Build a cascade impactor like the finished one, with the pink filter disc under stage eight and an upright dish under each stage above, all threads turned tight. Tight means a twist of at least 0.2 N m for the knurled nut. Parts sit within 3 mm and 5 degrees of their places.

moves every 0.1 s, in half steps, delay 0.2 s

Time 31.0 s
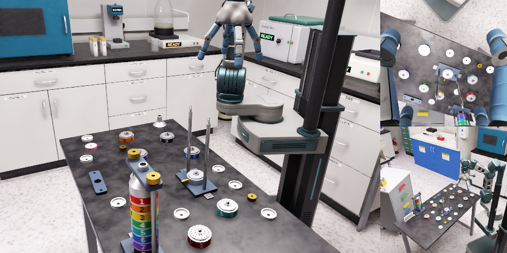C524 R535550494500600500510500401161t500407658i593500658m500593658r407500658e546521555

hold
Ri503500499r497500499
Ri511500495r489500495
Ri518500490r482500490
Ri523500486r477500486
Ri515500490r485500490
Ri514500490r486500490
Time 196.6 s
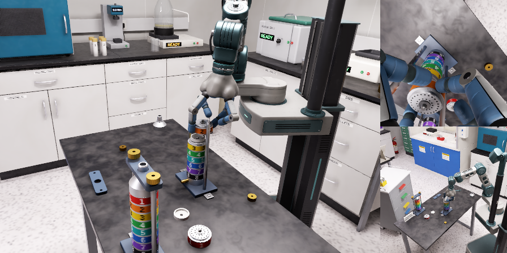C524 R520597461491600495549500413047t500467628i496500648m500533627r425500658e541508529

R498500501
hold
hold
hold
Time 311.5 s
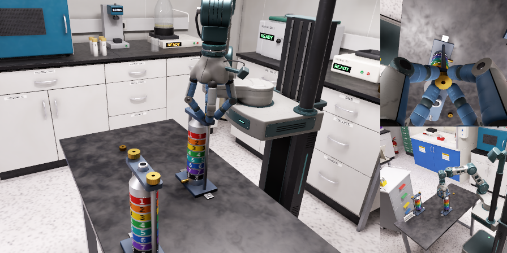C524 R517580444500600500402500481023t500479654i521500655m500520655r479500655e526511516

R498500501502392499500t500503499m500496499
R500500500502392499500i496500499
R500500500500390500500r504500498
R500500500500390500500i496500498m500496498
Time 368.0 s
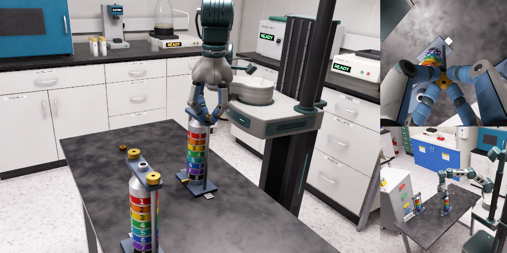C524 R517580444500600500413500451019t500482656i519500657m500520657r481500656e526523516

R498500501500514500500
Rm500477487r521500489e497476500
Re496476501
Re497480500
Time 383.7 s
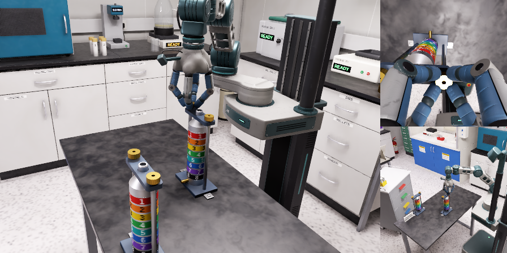C524 R505580466500600500532500595019t500481656i519500655m500519655r481500656e528524533

Ri475497485m499475485r527497483
Ri475497485m499475485r527497483
Ri475497485m498475485r527497483
Rt500509496i483498491m499483491r518498490
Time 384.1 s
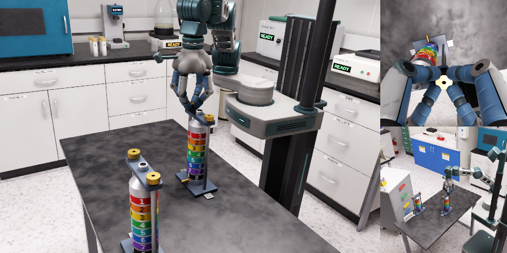C524 R505580466501600500549500587019t500481655i519500656m500519655r481500656e529524532

Rt500502499i496499498m500496498r504499498
R497500500500496500500t500498500i502500500m500502500r498500500
R498500501500492500500t500496500i504500500m500503500r497500500
R498500501500486500500t500493500i507500500m500506500r493500500
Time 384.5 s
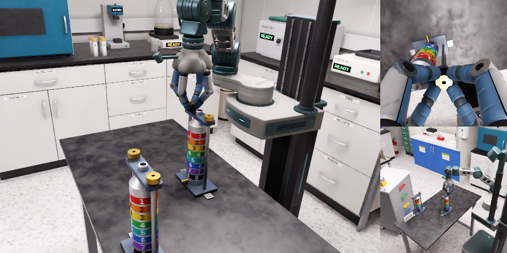C524 R504580466500600500548500588022t500480656i520500656m500521656r480500656e529524532

R500500500500476500500t500491501i508500501m500509501r491500500e504496492
R500500500500456500500m500507501
R502502499500424500500t500496501i504500501m500504501r495500501
R500500500500400500500r498500501
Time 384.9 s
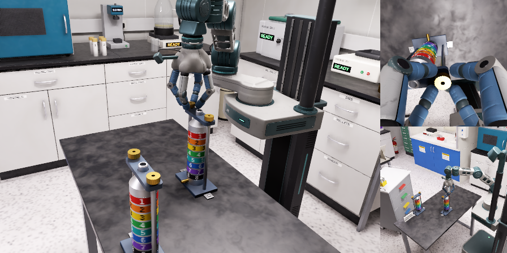C524 R504580466501600500531500595039t500471656i528500656m500529657r471500656e529524531

R500500500500392500500t500499501
R500500500500390500500i501500501
R498498501500390500500e486478512
R500496500499390498500e485466510
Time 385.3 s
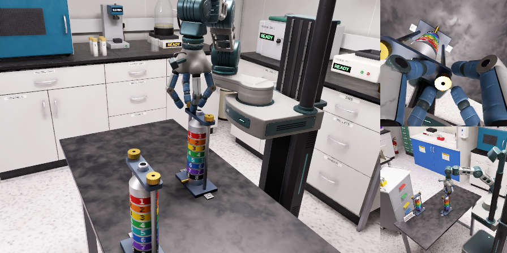C524 R504580466500600501455499590041t500470657i530500657m500530657r469500657e527521533

R502500499499390498500
R500500500500390500500
R498498501500390500500
R500500500500390500500
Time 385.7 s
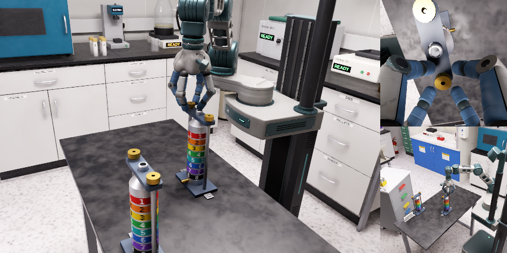C524 R504580466500600500404500528042t500470658i530500658m500530657r469500657e526517535

R500502500500390500500
R500500500500390500500
R500498500500390500500
R500500500500390500500
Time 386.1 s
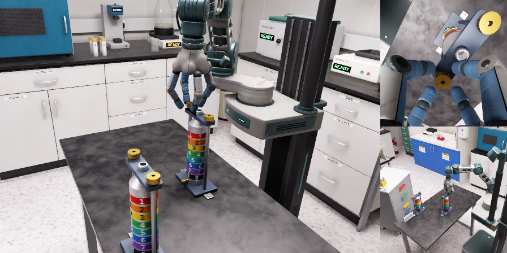C524 R504580466500600500414500449042t500470658i530500658m500530657r469500657e525515535

R500500500500392500500e500502500
R500498500500390500500
R500500500500390500500
R500500500500390500500
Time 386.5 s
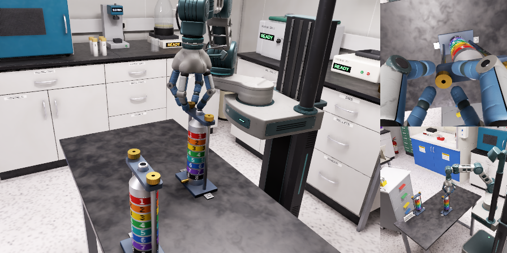C524 R504580466500600500478500402042t500470658i530500658m500530657r469500657e525515535

R500500500501390502500
R500500500501390502500
R500500500500390500500e500500500
R500500500500390500500
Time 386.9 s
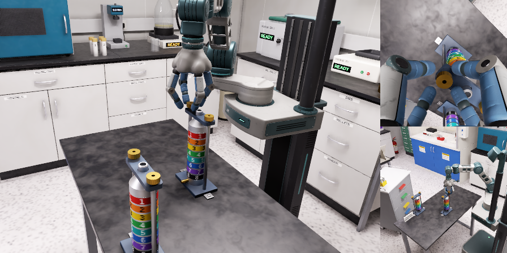C524 R504580466500600500556500417042t500470658i530500658m500530657r469500657e525513535

R501500502500390500500
R502500499500390500500
R502498499500388500500
R500500500500390500500e501500502
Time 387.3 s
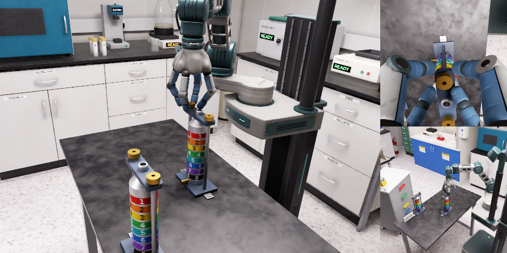C524 R504580466500600500599500485042t500470658i530500658m500530657r469500657e525513535

R500500500500390500500
R500500500500404500500
R500500500500444500500
R500500500
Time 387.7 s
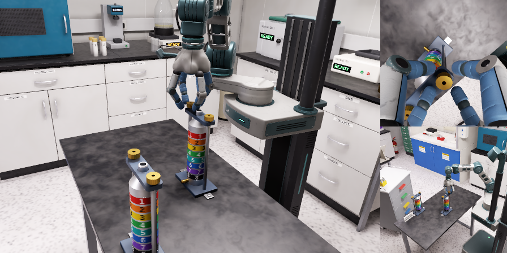C524 R504580466500600501581499559042t500470658i530500658m500530657r469500657e524512535

R498500501498498501500
hold
hold
R502498499500502500500t500509500i491500500m500493500r508500500
